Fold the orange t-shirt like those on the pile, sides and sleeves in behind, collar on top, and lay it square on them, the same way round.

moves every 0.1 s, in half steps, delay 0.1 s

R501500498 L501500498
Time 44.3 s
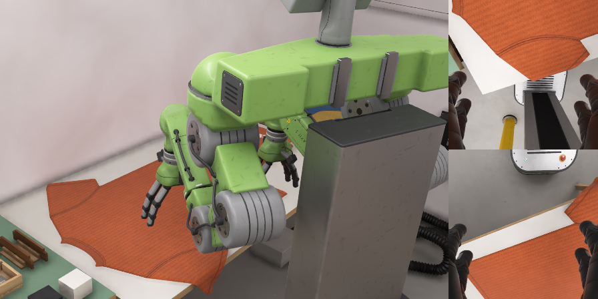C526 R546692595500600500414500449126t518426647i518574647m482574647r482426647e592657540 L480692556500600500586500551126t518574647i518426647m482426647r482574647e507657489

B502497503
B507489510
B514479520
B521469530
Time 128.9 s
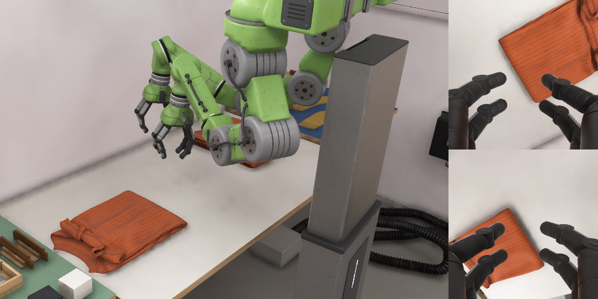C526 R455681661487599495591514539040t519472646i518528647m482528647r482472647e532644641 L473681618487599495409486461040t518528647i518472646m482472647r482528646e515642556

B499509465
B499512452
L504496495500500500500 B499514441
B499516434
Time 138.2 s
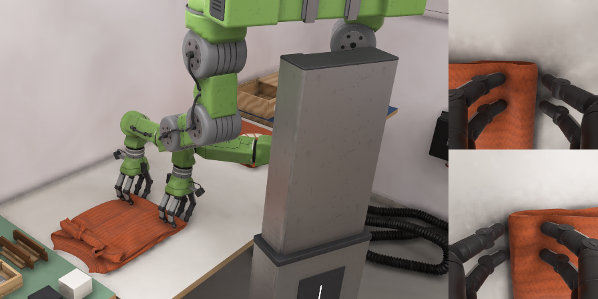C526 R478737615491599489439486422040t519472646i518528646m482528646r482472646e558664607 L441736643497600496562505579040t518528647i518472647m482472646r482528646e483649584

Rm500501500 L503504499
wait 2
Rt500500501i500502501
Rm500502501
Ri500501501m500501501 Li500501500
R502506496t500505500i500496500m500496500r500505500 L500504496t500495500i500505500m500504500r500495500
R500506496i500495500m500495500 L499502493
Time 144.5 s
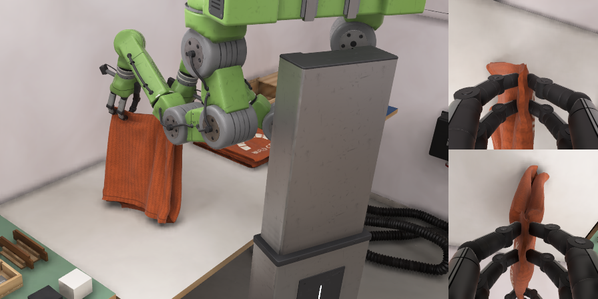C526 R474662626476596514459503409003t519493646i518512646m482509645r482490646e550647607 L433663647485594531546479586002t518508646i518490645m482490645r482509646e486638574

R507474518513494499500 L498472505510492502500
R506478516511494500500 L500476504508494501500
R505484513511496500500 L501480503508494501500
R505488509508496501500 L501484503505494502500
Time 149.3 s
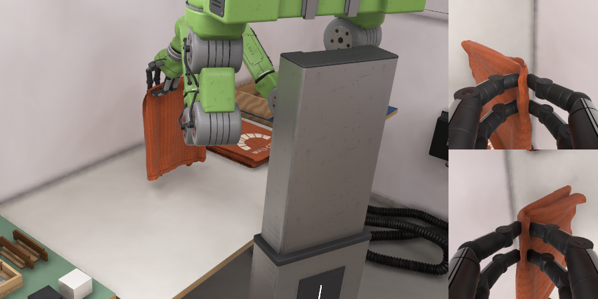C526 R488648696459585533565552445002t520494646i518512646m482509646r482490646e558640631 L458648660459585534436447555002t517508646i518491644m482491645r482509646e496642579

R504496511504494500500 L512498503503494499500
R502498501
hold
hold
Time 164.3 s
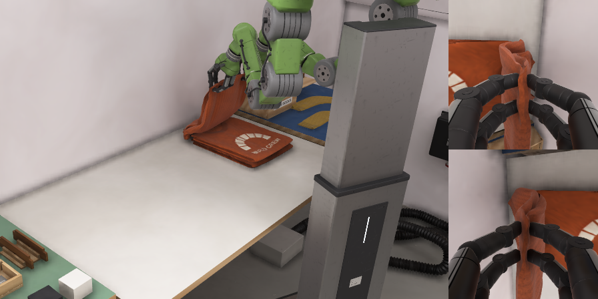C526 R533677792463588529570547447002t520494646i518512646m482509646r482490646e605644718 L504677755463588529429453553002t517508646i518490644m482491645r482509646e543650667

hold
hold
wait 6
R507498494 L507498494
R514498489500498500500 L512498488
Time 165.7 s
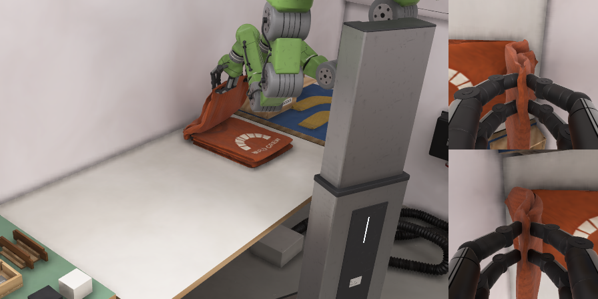C526 R536678789463589528571546447002t520494646i518512646m482509646r482490646e607646716 L508678752463588529430453553002t517508646i518490644m482491645r482509646e544651664

R525508478 L525508478499498497500
R524508480499498497500 L524508480
R523510482 L524510480
R521512483 L522510481
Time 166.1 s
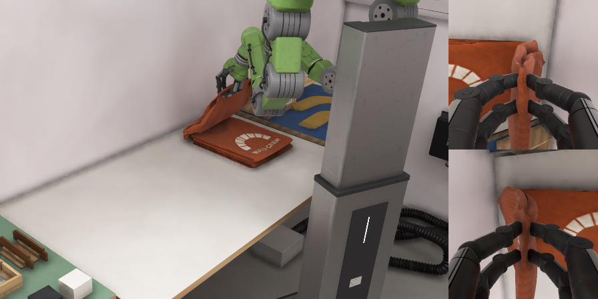C526 R541680785464589528572545447002t520494646i518512646m482509646r482490646e611649712 L513680748464589528428454553002t517508646i518490644m482491645r482509646e546653659

R521514483 L521514483499498497500
R521516483498500499500 L521516483
R520520485 L521520483499500497500
R518524484499498497500 L521522483
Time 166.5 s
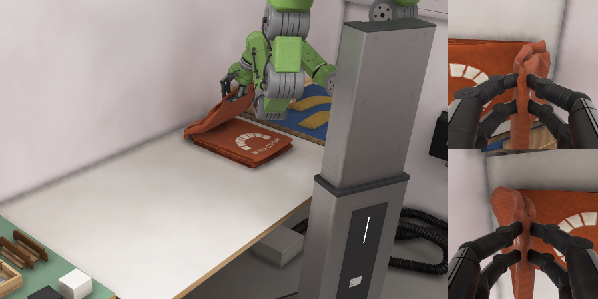C526 R545683781465590527572544447002t520494646i518512646m482509646r482490646e614652708 L517683744465589528428455552002t517508646i518490644m482491645r482509646e547654655

R518524484r500542469 L518524484499500497500
R517526486499500497500 L517526486
R515526487 L516526488498500499500
R514524489 L515526487
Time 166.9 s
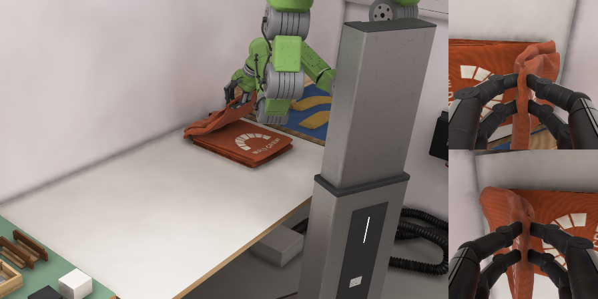C526 R549689779466590526573543447002t520494646i518512646m482509646r482490646e618654705 L521689741466590527427457553002t517508646i518490644m482491645r482509646e548656651

R510520491 L511522490
R508514492 L508514492501498498500
L504506495
R503502497
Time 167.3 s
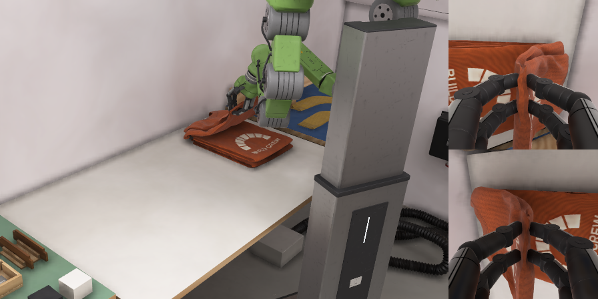C526 R551693777466590526573543447002t520494646i518512646m482509646r482490646e620656703 L524694739466590526427457553002t517508646i518490644m482491645r482509646e549658649

hold
hold
L501498498
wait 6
L501498498500500500500
R501498498
hold
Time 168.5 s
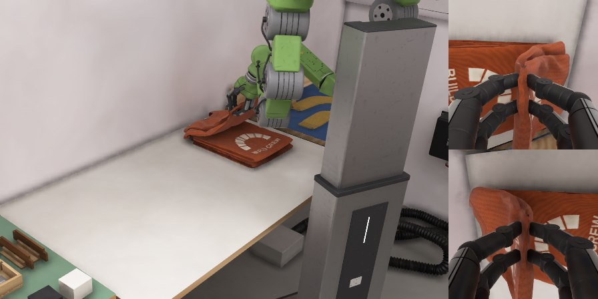C526 R551694777466590526573543447002t520494646i518512646m482509646r482490646e620656702 L524694739467590526427457553002t517508646i518490644m482491645r482509646e549658648

hold
R501498498
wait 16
R505498493 L505500493
R511498490 L512500488
R515498485501498498500 L516498483
R519498482 L520498480
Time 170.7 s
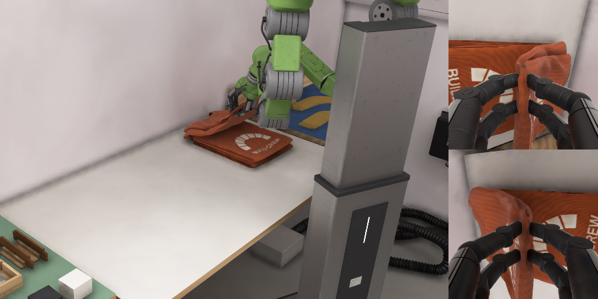C526 R553694776466590526573543447002t520494646i518512646m482509646r482490646e621657701 L525694738467590526427457553002t517508646i518490644m482491645r482509646e549658647

R522498481 L520498480
R521498483 L522498481
R519500482 L521502483
R519502482 L519502482
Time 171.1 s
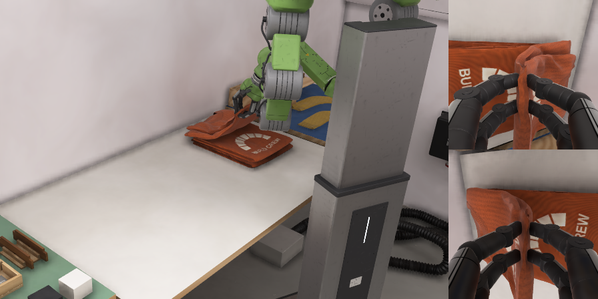C526 R557694772467591526574542447002t520494646i518512646m482509646r482490646e624658698 L529694734466590527427457553002t517508646i518490644m482491645r482509646e550658644

R520504485 L519506482498500499500
R520506485498500499500 L521506483
R517506486 L519506487
R514504489 L514506489
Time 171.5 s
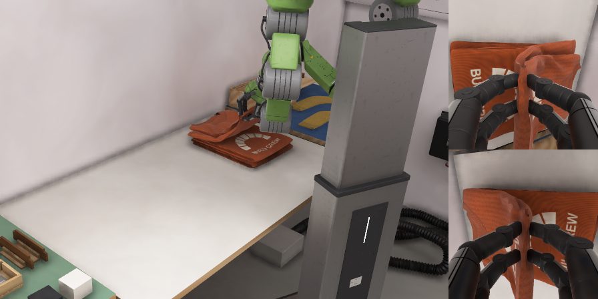C526 R561695769467591525574542447002t520494646i518512646m482509646r482490646e627659694 L534695731467591526427458554002t517508646i518490644m482491645r482509646e550658641

R508504492
hold
L501498498
hold
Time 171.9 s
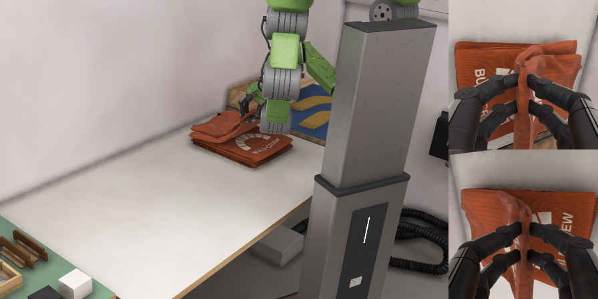C526 R562696768467591525574542447002t520494646i518512646m482509646r482490646e628659693 L535696730467591526427458554002t517508646i518490644m482491645r482509646e550659639

hold
hold
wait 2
R503502497 L503504497
R507508494 L507510494
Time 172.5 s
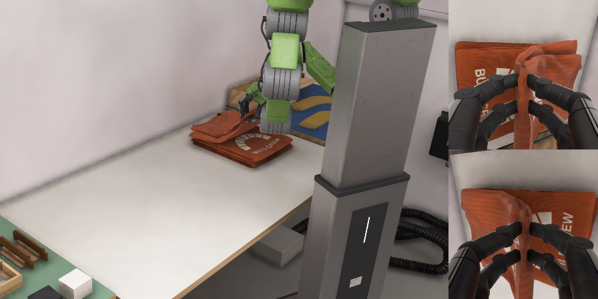C526 R562696768467591525574541447002t520494646i518512646m482509646r482490646e628659693 L535696730467591526427458554002t517508646i518490644m482491645r482509646e550659639

R510514493 L510514491
R510518491502500501500 L511518490
R513522490 L513522490501498498500
R514526489 L513524490
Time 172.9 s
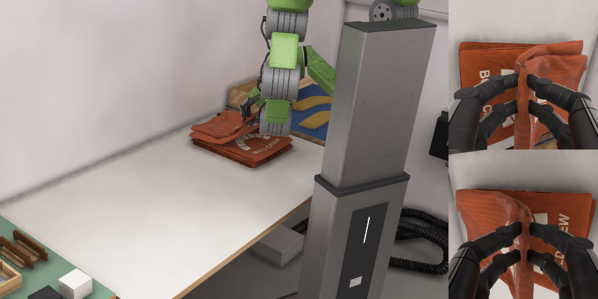C526 R564699766467591526573542447002t520494646i518512646m482509646r482490646e630660691 L537700729467591526427458554002t517508646i518490644m482491645r482509646e550659638

R514526489 L513524490
R513526490502500501500 L513526490
R515526491 L513526490
R513526490 L513526490
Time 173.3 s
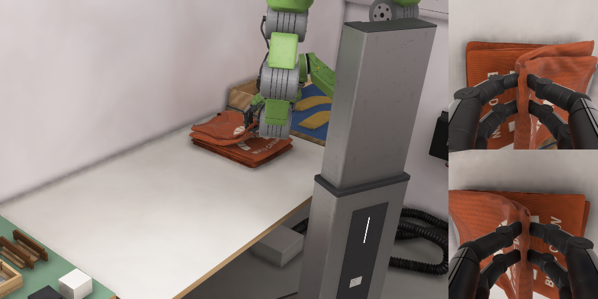C526 R567706764467591526573542447002t520494646i518512646m482509646r482490646e633661687 L540706727467591526426458553002t517508646i518490644m482491645r482509646e550660636

R513526490 L513526490
R513528490 L513526490500500500500
R513528490 L512526492
R512526492 L510528491
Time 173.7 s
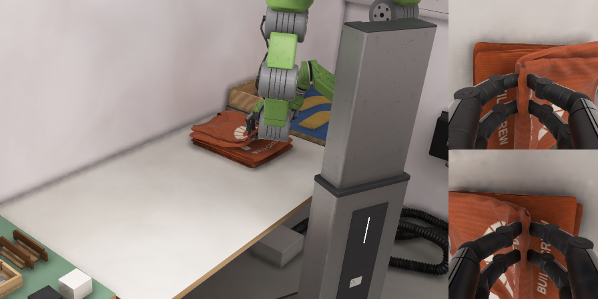C526 R570712763466590526573543447002t520494646i518512646m482509646r482490646e635662684 L542712725467591526427458554002t517508646i518490644m482491645r482509646e549661634

R512528492500502500500 L510528493
R510528493 L510528491
R510528493 L509528491
R508528492 L508528492
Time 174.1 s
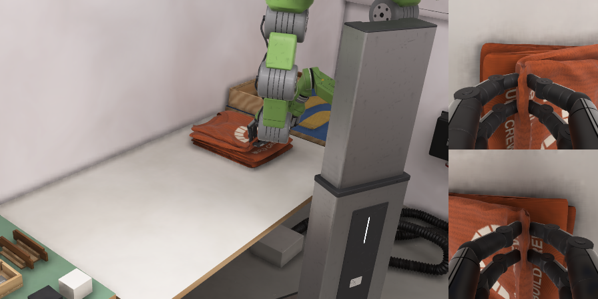C526 R572718762467591526572542446002t520494646i518512646m482509646r482490646e637663682 L544718724467591526427458554002t517508646i518490644m482491645r482509646e549662633

R506526492 L507524494
R505522493 L504522495
R503518497 L504518495
R503512497 L503512497
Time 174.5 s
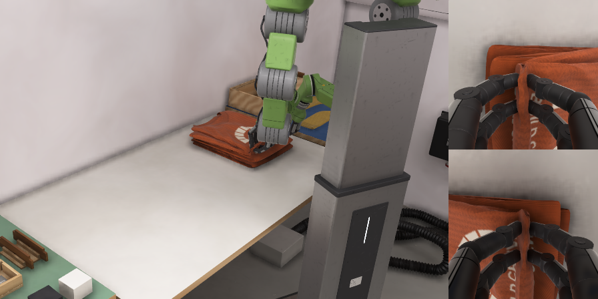C526 R573724761467591526572543446002t520494646i518512646m482509646r482490646e638664681 L545724723467591526427458554002t517508646i518490644m482491645r482509646e549663632

R503506497 L502508496
hold
Rm500458469 L499502497500500500500
hold
hold
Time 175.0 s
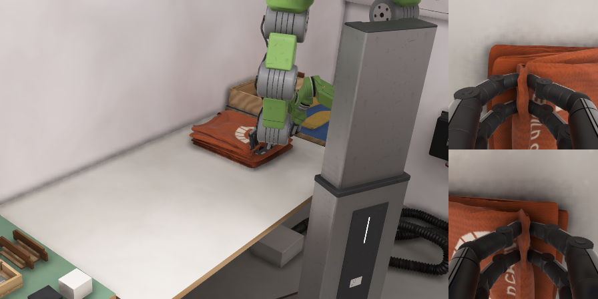C526 R574725760467590526572543446002t520494646i518512646m482509646r482490646e638664680 L546725723467591526427458554002t517508646i518490644m482491645r482509646e549663632

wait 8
R499504497499500497500 L499504497499500497500
R499508497497500497500 L498508499497502497500
R501510498497500497500 L496510498497502497500
R503510499495500496500 L496512498495500496500
R501512498495500496500 L496514498495500498500
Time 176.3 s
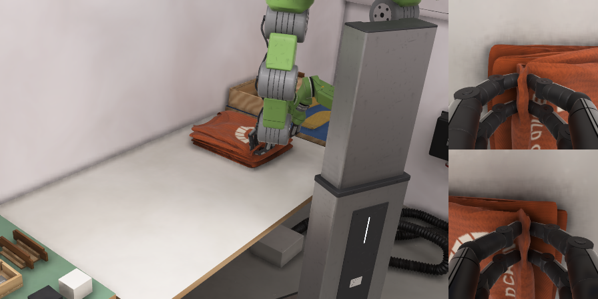C526 R574726760468591525573541445002t520494645i518512646m482510646r482490646e637664681 L546726723469591526427460555002t517508646i518490644m482491645r482509646e549663632

R500514500495500496500 L496516498495502498500
R501512498497500497500t498530480
hold
hold
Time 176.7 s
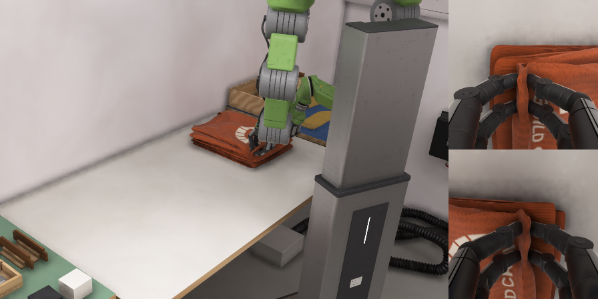C526 R574727760470592524574538444002t520494645i518512646m482510646r482491645e636664683 L546727723470592524427462557002t518508645i518490644m482491645r482509645e549663633

hold
Rt498529481i500457470m500459470r500541471 L495514498t501471481i500539473m500540471r500459470
R502512496496500498500t498517489i500469481m500471482r500528482 Lt501482489i500526484m500528482r500472482
R502512495t499491499i500498496m500500497r500499497 L497514497497498497500t501507498i500498498m500499497r500501497
R505512493495502496500t499473501i500520500m500523500r500477501 L498516495t501525501i500477502m500477501r500524501
R505512493t499470502i500526501m500527501r500472502 L498514495497498497500t501528501i500471503m500473501r500528501
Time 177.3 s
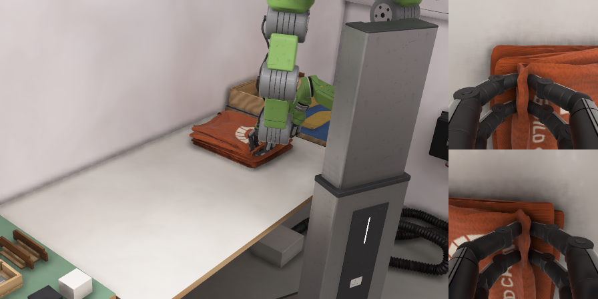C526 R574727760470593523574538444004t520492645i518512646m482510646r482490645e636664683 L546727723471593523427463557003t518510645i518491643m482489645r482509645e549663633

R503508497497500497500t499472501i500529501m500530501r500471502 L500508496t500527502i500470503m500471502r500530502
R507508494t499487500i500525501m500526501r500480500 L503508493496500498500t500513500i500473502m500474501r500521500
R509510491497500497500t500498500i500522501m500523501r500495500 L504510491495500498500t500501500i500476501m500477501r500505500
R511512490495500496500t500501500i500508502m500509502r500503500 L507512490t500496500i500477501m500478501r500497500
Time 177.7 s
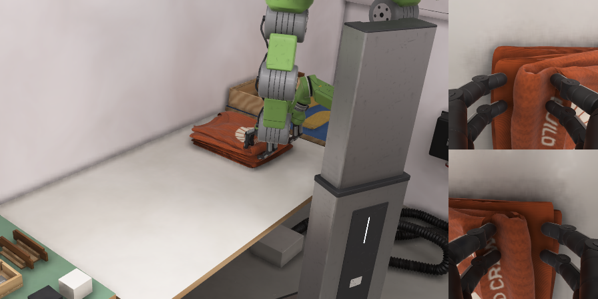C526 R574727760472594522574535443054t518460646i518530644m482530645r482461646e636664683 L546727723472593522426464557052t519540646i518472645m482472645r482539646e549663634

R509506495t500510499i500482498m500482498r500518498 L508512488496498498500t500493500i500505501m500508501r500487500
R509498495t500522495i500458490m500458490r500534491 L507502494t500482496i500537492m500538492r500472494
R508498492499500497500t500533490i500448479m500448479r500546482 L505498493499500497500t500471491i500556481m500556481r500458485
R505498493t500526492i500463484m500462484r500535486 L505498493t500471490i500546479m500548479r500460483
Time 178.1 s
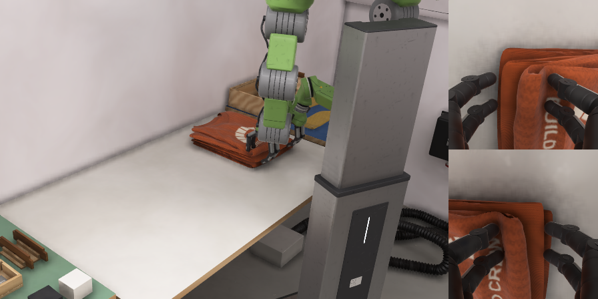C526 R577729758474595520575533442040t518469645i518525644m482526645r482473645e637664682 L548729721473594519425467557047t519532646i518469646m482467646r482531646e549664633

R505500493499500497500t500512497i500486496m500485496r500517495 L505500493499500497500t500483495i500523491m500528489r500475491
R507500494t500504501i500498504m500494502r500508500 L508502492t500493500i500507502m500509501r500488499
R508500492497500497500t500501502i500502505m500498503r500504501 L508502492497500497500t500498502i500501504m500502503r500495501
R507500494t500501501i500504504m500499502r500502501 L508502492t500499501i500499503m500499503r500497501
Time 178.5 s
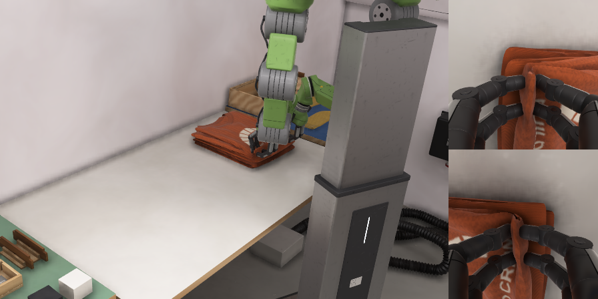C526 R578728757475595519575531442004t518483643i518503639m482507640r482487642e637664682 L549728720475595520425468557006t519517643i518496639m482495640r482516642e549663633

R504502495t500501501i500504503m500500502r500502501 L505504493t500499500i500498502m500499502r500497500
Rt500500501i500504503m500501502r500501501 L502504495t500499500i500498502m500498502r500498500
Ri500503503m500502502r500500501 Lt500500501i500497502m500498502r500499501
Rt500500501i500502502 Lt500501501i500497502m500497502r500500501
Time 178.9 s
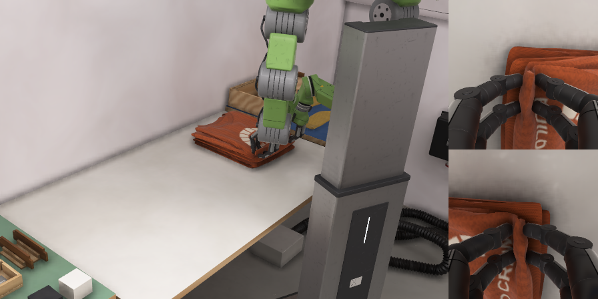C526 R579728756476595518575530442010t518482645i518508643m482508644r482485645e637663682 L550728720476595519424469557011t519519645i518493643m482492644r482518645e549663633

Ri500502501m500501501r500500501 Lr500500501
Rr500499501 Lr500500501
R501504498 Li500499501m500499501r500501501
Lm500498501
Li500498501
Rm500500501
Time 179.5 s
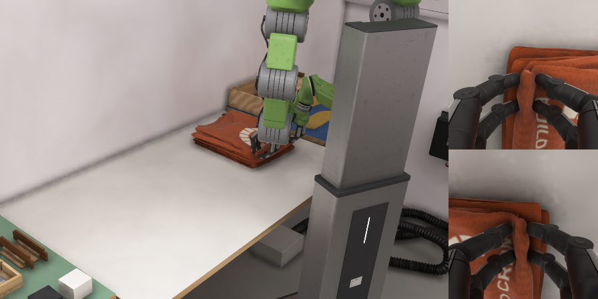C526 R579728756476595518575530442014t518481646i518511646m482510646r482484646e637663681 L550728719476595519424469558015t519520646i518490646m482489646r482520646e549663633

R501502498t500499500i500501501m500501501r500499501 Lt500501501m500498501
R499500497499500497500t500494500i500509501m500509501r500493501 L499500497496500498500t500506501i500490502m500490502r500506501
R499496497497500497500t500486501i500520502m500521501r500484502 L498496499495502496500t500513501i500479502m500479502r500514501
R498492499495500496500t500483500i500525500m500526500r500480500 L498494499495502496500t500516501i500475501m500475501r500517501
R500492500495502496500t500485500i500522500m500522500r500481500 L500490500497500497500t500513500i500480500m500480500r500516500
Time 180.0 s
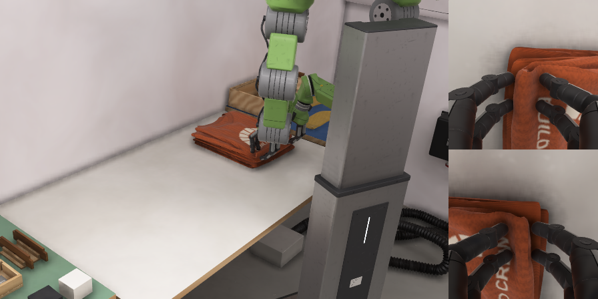C526 R579727756478596517576528441033t518473647i518522647m482522647r482475647e637663682 L550728719478596517424472559035t519528647i518477647m482477647r482527647e549663633

R498490499498502495500t500492499i500512499m500512499r500487499 L500488500497500497500i500489499m500489499r500513500
R501490498498500495500t500497500r500495500 L500490500496502494500r500505499
R504490495495500496500m500501500r500499500 L503492497496500494500r500501500
R507492494495500496500r500501500 L507492494495500496500r500498500
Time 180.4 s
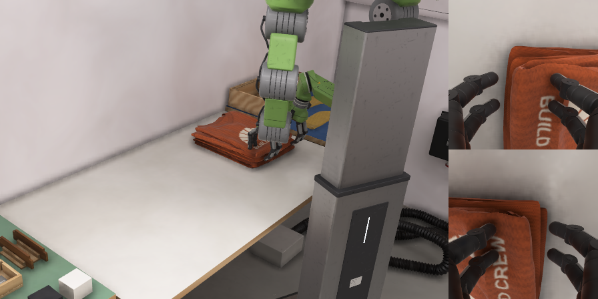C526 R579725756481597515576524440060t518462646i518538646m482538646r482461646e635663684 L550726719481597515424476560060t519538647i518463647m482463647r482540646e549663634

R508494492497500497500 L509492491497500497500
R508496492499500497500r500501500 L509496491497500497500
R507498494 L508498492
hold
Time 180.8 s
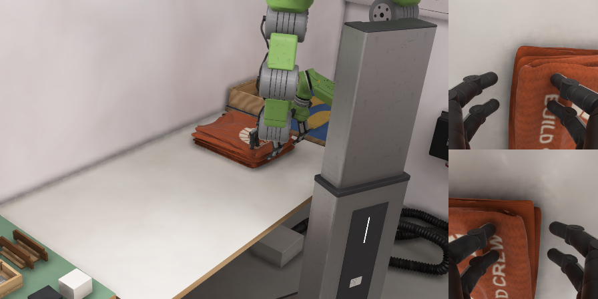C526 R580724755483598513577521440061t518461647i518538646m482538647r482461646e635663684 L552725718484598512423480560060t519538647i518462647m482462647r482538647e549662634

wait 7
L499500497
L499502497
hold
hold
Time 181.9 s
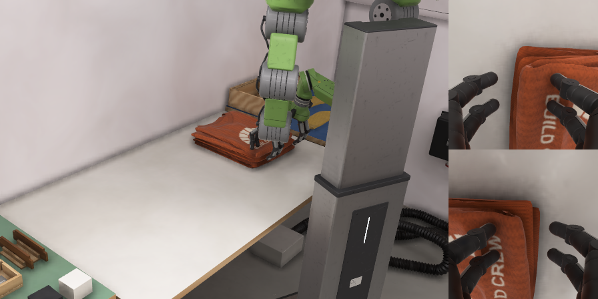C526 R581725755484598513577521440061t518461647i518538646m482538647r482462646e635663684 L552725718484598512423480560060t519538647i518462647m482462647r482538647e549662634

R501480498t500499500i500501500m500501500r500499500 L501488498t500501500i500498500m500499500r500501500
R501458498t500493500i500507500m500507500r500493500 L501478498502500501500t500506500i500493500m500493500r500507500
R499444497t500488500i500512500m500513500r500488500 L501470498t500512500i500487500m500487500r500512500
R499438497t500484500i500517500m500517500r500483500 L501462498t500516500i500483500m500483500r500517500
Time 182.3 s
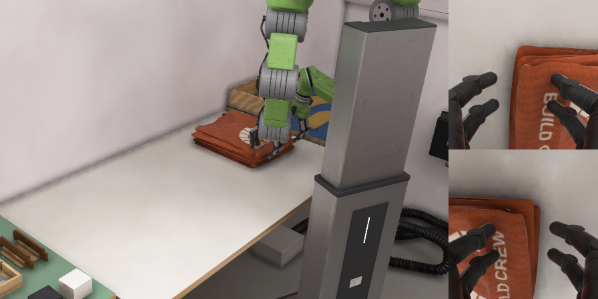C526 R581720755483598513577521440063t518460647i518539646m482539647r482461647e636662684 L552723718484598512423480560063t519540647i518461647m482461647r482539647e549662634

R499440497498510499500t500483500i500519500m500519500r500482500 L500456496t500518500i500482500m500481500r500518500
R498444499496522500500t500485500i500519500m500519500r500481500 L497454497t500519500i500481500m500481500r500519500
R496450498494530499500t500481500i500519500m500519500r500481500 L495454496t500518500i500481500m500481500r500519500
R494452499494534499500t500488501i500514500r500486500 L492456494i500486499m500486499r500514499
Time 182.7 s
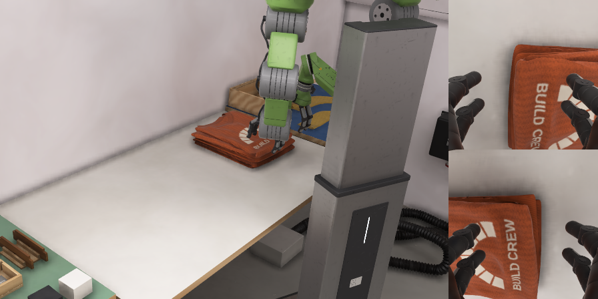C526 R580707754484598513572520433104t518440647i518560647m482561647r482440647e635660685 L551713718484598513423479560105t519561647i518440647m482440647r482560647e549661634

R490456498493534501500t500493500m500507499 L484458493499500497500t500507499
R488460497493534501500t500496500i500502500r500498500 L474462489t500503500
R488464497493534501500t500498499 L464464486498500499500i500499500r500501500
R489468495493534501500 L459464484496500498500
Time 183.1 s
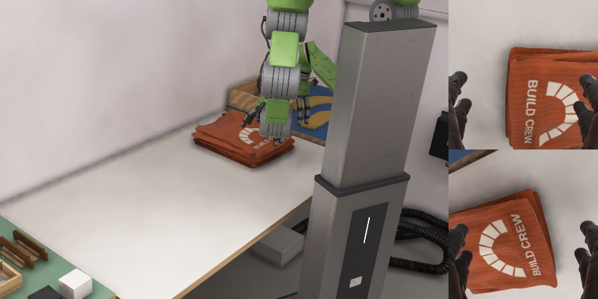C526 R578698754487598511552517416126t518427647i518574647m482573647r482426647e632658688 L548704716485598512423481560126t519574646i518427646m482426646r482573646e549659633

R489468495493534501500 L453466483
R486468496493534501500 L451466483499500497500
R486468496494534499500 L448466484499500497500
R487468494494534499500 L448468484496500498500
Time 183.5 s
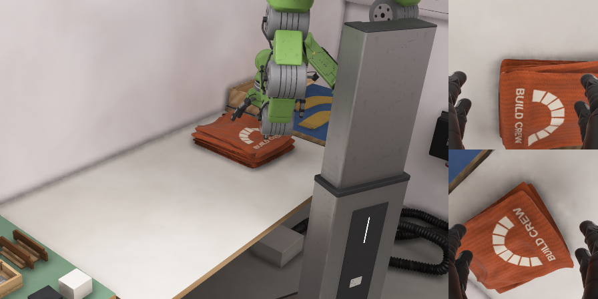C526 R575690754489599509525512404126t518426646i518574647m482574646r482426647e628655693 L536696713488599511422484561126t519575647i518426646m482426646r482574646e550655632

R486468492494534499500 L452468485
R484468491496534500500 L455468489498500499500
R484468491496534500500 L457466489498500499500
R483468490496534500500e484474511 L459466493496498498500
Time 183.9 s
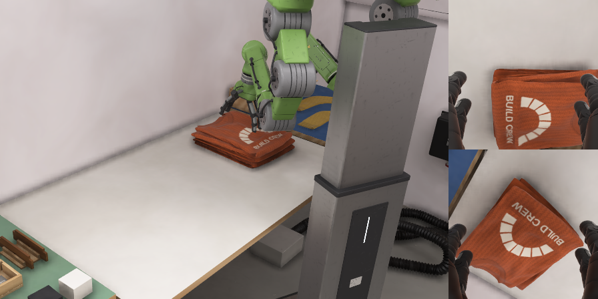C526 R572684753491599508502508400126t518426646i518574647m482574646r482426647e625653695 L527690710489599510422485561126t519575647i518426646m482426646r482574646e550653633

R481470489496534498500e485468509 L460466497496498498500
R479472488496534498500e486468507 L459466499497500497500
R479472488496534500500e485470509 L456466500
R480472487496534500500e485472509 L457466503498500499500
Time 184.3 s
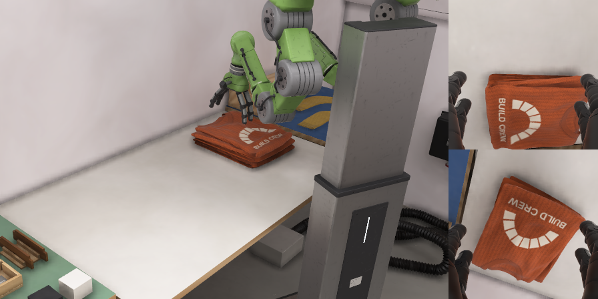C526 R568678751494600507476505403126t518426646i518574647m482574646r482426647e622647697 L517683710492599507422489561126t519575647i518426646m482426646r482574646e549648638

R480474487496534500500e484472506 L458468506498500499500
R480476487496532500500e484472506 L460468506498500499500e484466526
R482480487496526500500e487474505 L465472504498500499500
R483482488496522500500e489478506 L472478505499500497500
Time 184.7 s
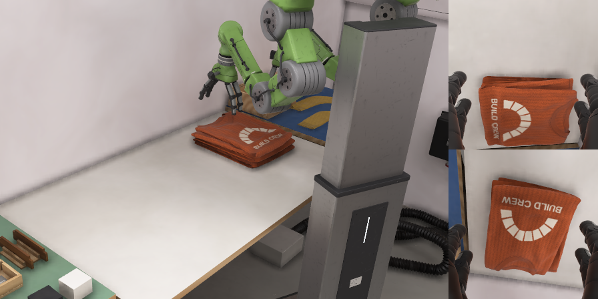C526 R563672748496600505452502413126t518426646i518574647m482574646r482426647e619640698 L508676711493600506422491561126t519575647i518426646m482426646r482574646e545642644

R487486490497518501500e489484504 L478482505
R490490493500514500500e492488503 L483484503
R495494496500508500500
hold
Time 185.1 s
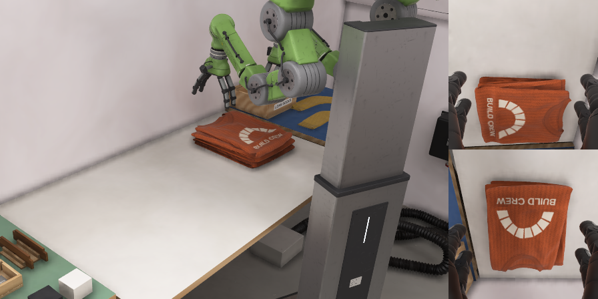C526 R560669746496600503440501420126t518426646i518574647m482574646r482426647e617636699 L502672712495600505421492561126t519575647i518426646m482426646r482574646e542638648

L501498498
hold
L503498499498500499500
hold
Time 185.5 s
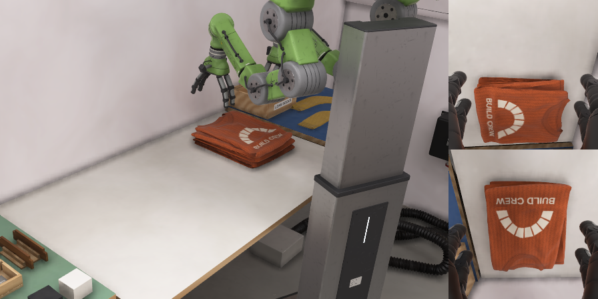C526 R559669746496600503439500421126t518426646i518574647m482574646r482426647e616636699 L502671712494600505421492561126t519575647i518426646m482426646r482574646e542638648

R502500501
hold
hold
hold
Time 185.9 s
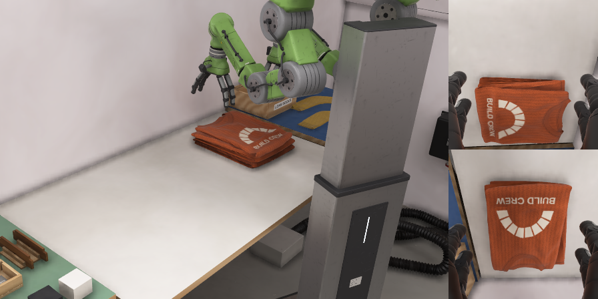C526 R559669746496600503439500421126t518426646i518574647m482574646r482426647e616636699 L502671712495600504421493561126t519575647i518426646m482426646r482574646e542637648

R503500497 L500502504500494500500t500494500i500506500m500506500r500494500
L498506510500490500500t500488500i500511500m500512500r500488500
L498508514500484500500i500512500m500512500r500488500
R500500500 L496510520501480498500t500491500i500511500m500512500r500489500
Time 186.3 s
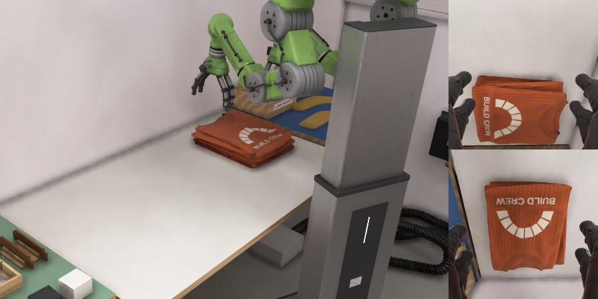C526 R560669746496600503439500421126t518426646i518574647m482574646r482426647e617637699 L501673714495600504417493555112t519564647i518436647m482437647r482563647e541638650

L494510524501476498500t500494500i500511500m500512500r500488500
L494512528501472498500t500494500i500511500m500512500r500488500
L496512529501470498500t500494500i500511500m500512500r500488500e488500527
L495514531499470497500t500493499i500511500m500512500r500488500e487496529
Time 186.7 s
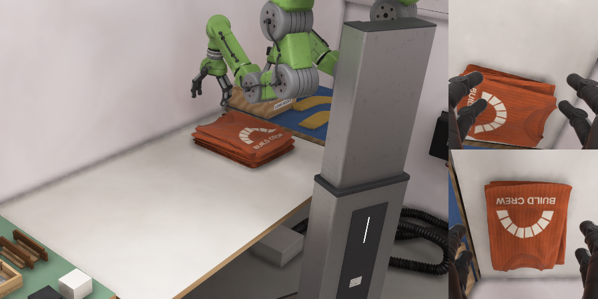C526 R559669746496600503439500421126t518426646i518574647m482574646r482426647e616637699 L500675720496600503408495540094t519557647i518447647m482448647r482552647e539640655

L495514531499468497500t500493500i500511500m500512500r500488500e486502531
L495514531501468498500t500492500i500512500m500512500r500488500e486508531
L495514531501468498500t500491500i500512500m500512500r500488500e487508529
L495512531501468498500t500491500i500512500m500512500r500488500
